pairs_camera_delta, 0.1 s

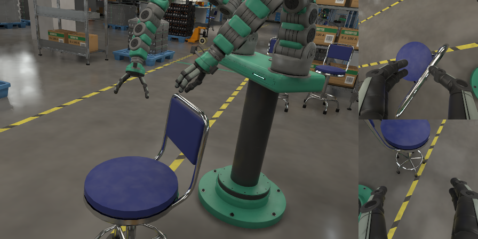R -227 -127 1364, -13 97 -23, -98 -16 -14, 126, tips 0 -75 146, 12 74 147, -12 74 147. L 18 -113 1014, -66 69 29, 44 6 90, 42, tips 0 30 145, 12 -29 146, -12 -29 147. Camera 1122, 9 -92 -39

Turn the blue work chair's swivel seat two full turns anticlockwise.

R: position x=+0 y=+0 z=+0 | L: position x=+9 y=+3 z=+2 rotation rx=-1.0 ry=+15.4 rz=+8.3 thumb thumb_x=+0 thumb_y=+0 thumb_z=+0 index index_x=+0 index_y=+0 index_z=+0 middle middle_x=+0 middle_y=+0 middle_z=+0
